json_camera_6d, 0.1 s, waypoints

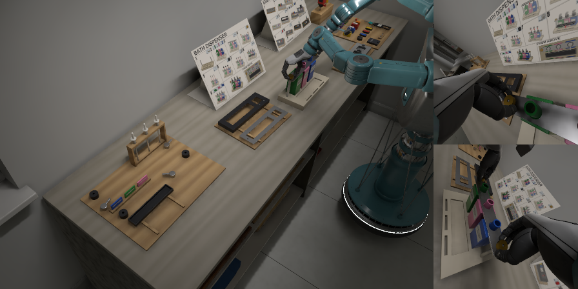R 497 -465 1832, 0 70 72, -100 5 -5, 21, tips 15 28 124, 24 63 125, 7 65 125. L 346 -322 1693, -1 70 72, 97 -17 17, 21, tips 16 -28 124, 24 -64 125, 7 -64 125. Base. Camera 1139, 1 -70 -72
{"right": {"position": [0.497, -0.465, 1.832], "rotation": [0.073, 0.714, -0.697, -0.997, 0.053, -0.050], "gripper": 0.021, "thumb": [0.015, 0.028, 0.124], "index": [0.024, 0.063, 0.125], "middle": [0.007, 0.065, 0.125]}, "left": {"position": [0.346, -0.322, 1.693], "rotation": [-0.240, -0.695, 0.677, 0.971, -0.168, 0.172], "gripper": 0.021, "thumb": [0.016, -0.028, 0.124], "index": [0.024, -0.064, 0.125], "middle": [0.007, -0.064, 0.125]}, "base": [0.000, 0.000, 0.000]}

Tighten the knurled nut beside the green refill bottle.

{"right": {"position": [0.497, -0.464, 1.833], "rotation": [-0.289, 0.684, -0.670, -0.957, -0.206, 0.203], "gripper": 0.004, "thumb": [0.016, 0.045, 0.119], "index": [0.022, 0.056, 0.122], "middle": [0.005, 0.055, 0.122]}, "left": {"position": [0.347, -0.322, 1.693], "rotation": [0.149, -0.707, 0.691, 0.989, 0.111, -0.100], "gripper": 0.004, "thumb": [0.018, -0.055, 0.114], "index": [0.022, -0.051, 0.121], "middle": [0.006, -0.052, 0.120]}, "base": [0.000, 0.000, 0.000]}
